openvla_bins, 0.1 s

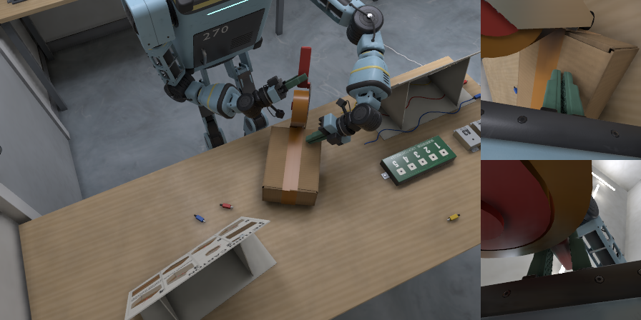R 208 -275 1266, 85 -42 -32, 14 -40 90, 22. L 236 -69 1292, -68 28 68, 72 45 53, 3. Base. Camera 1958, -5 -52 -85

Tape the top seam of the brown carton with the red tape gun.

130 117 131 124 128 130 0 128 128 128 128 128 128 18 128 128 128
